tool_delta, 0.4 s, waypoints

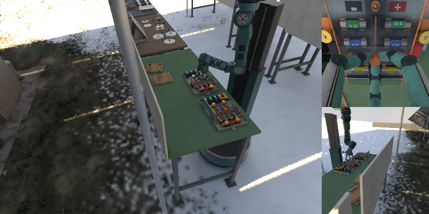R 269 968 1340, 0 100 1, -25 1 -97, 15, tips 0 -17 150, 14 8 151, -14 8 150. Base. Camera 1890, -6 69 72, 100 9 0

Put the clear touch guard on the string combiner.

R500500499499500500511t500493501i506504501m494504501 B500500500
